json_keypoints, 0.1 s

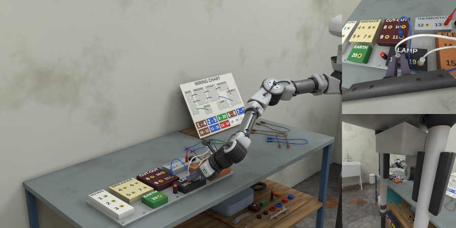R 479 705 64, 75 24 -61, 31 -95 1, 10. Base. Camera -545 1742 772, 70 -65 -30, -68 -73 -2
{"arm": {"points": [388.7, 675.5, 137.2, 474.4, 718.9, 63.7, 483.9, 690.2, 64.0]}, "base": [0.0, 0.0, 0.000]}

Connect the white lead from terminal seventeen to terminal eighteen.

{"arm": {"points": [389.4, 674.4, 127.0, 476.7, 713.4, 53.8, 483.0, 694.3, 53.9]}}
